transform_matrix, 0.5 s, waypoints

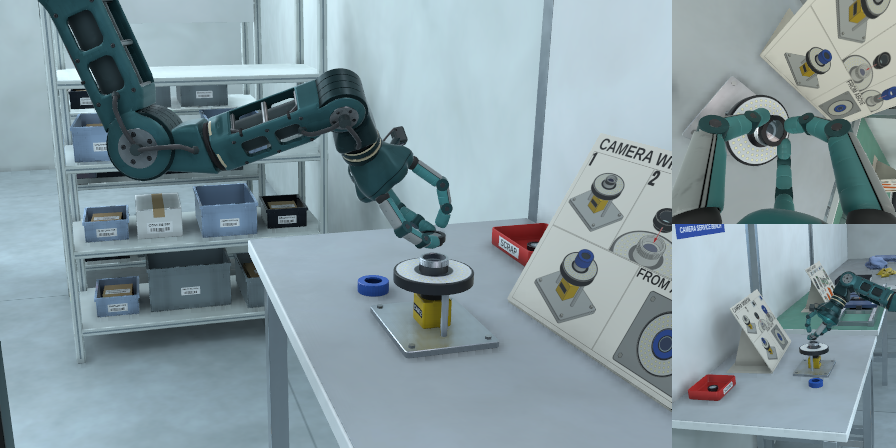R 588 -54 154, 69 -13 -71, 18 -92 35, 28, tips 0 -28 152, 8 5 146, -25 14 152. Base. Camera 264 -1088 481, 16 94 -29, 99 -17 0
matrix: 0.700 0.180 0.691 0.588 0.368 -0.921 -0.132 -0.054 0.612 0.347 -0.711 0.154; gripper: 0.028; thumb: 0.000 -0.028 0.152; index: 0.008 0.005 0.146; middle: -0.025 0.014 0.152
base: 0.000 0.000 0.000

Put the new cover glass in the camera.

matrix: 0.714 0.140 0.686 0.591 0.341 -0.925 -0.167 -0.067 0.611 0.353 -0.709 0.149; gripper: 0.013; thumb: 0.000 -0.015 0.147; index: 0.008 0.004 0.145; middle: -0.009 0.004 0.146
